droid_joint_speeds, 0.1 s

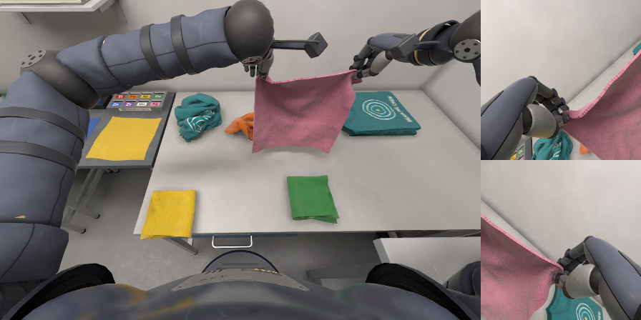R joints 65 70 -43 115 66 -66 30, 565 -309 1166, 31 6 -95, 93 20 31, 0, tips 18 47 121, 21 59 126, 4 52 123, -12 50 122, -28 52 109. L joints 94 15 -78 104 44 -87 74, 565 -60 1167, 30 -7 -95, -93 19 -31, 0, tips 18 -46 122, 22 -60 127, 4 -53 124, -12 -50 122, -28 -52 109. Torso joints 727. Base. Head 0 56. Camera 121 0 1427, 56 0 -83, 0 -100 0

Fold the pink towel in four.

[0.10, -0.18, -0.03, 0.29, -0.17, -0.34, 0.38, 1.00, 0.000, 0.000, 0.000, 0.000, 0.000, 0.000, 0.000, 0.000, 0.000, 0.000, 0.000, 0.000, 0.000, 0.000, 0.000, -0.03, 0.37, 0.10, 0.44, 0.08, -0.10, 0.00, 1.00, 0.000, 0.000, 0.000, 0.000, 0.000, 0.000, 0.000, 0.000, 0.000, 0.000, 0.000, 0.000, 0.000, 0.000, 0.000, 0.000, 0.000, 0.000, 0.00, 0.00, 0.00]
